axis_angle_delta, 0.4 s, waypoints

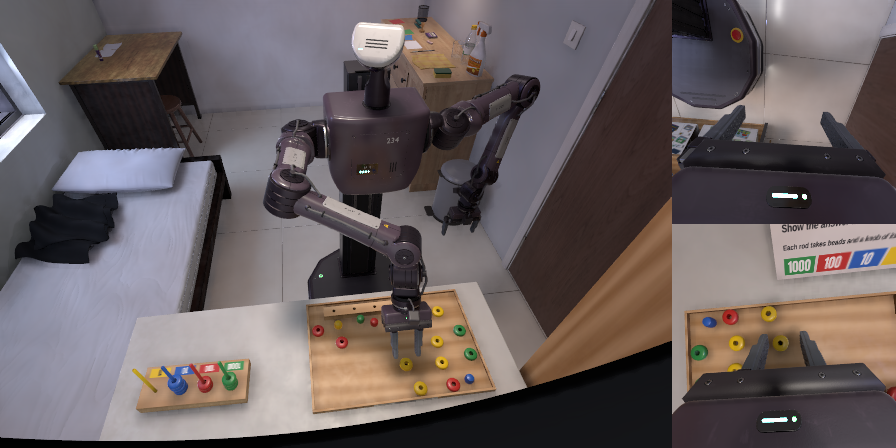R 613 -14 856, 50 -1 -87, -2 -100 0, 45. L 53 381 643, 0 -1 -100, 0 100 -1, 110. Base. Camera 976 -221 1697, -70 8 -71, 12 99 -1

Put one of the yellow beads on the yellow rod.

right position: 0.1 1.1 -3.9; rotation: 0.54 -0.78 0.32 0.2
left position: 0.0 0.0 0.0
